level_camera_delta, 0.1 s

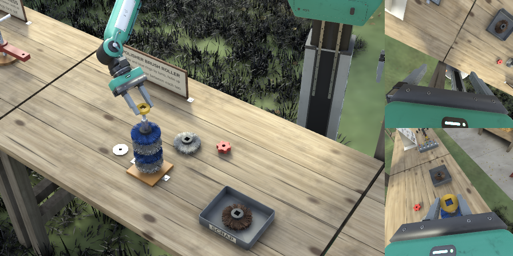R -193 1227 1419, 50 62 -61, -78 0 -63, 42. L 544 1032 1280, 0 100 0, -95 0 32, 110. Camera 1518, -2 68 73, 100 3 0

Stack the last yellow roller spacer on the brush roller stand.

R500514500499499501490 L500500500
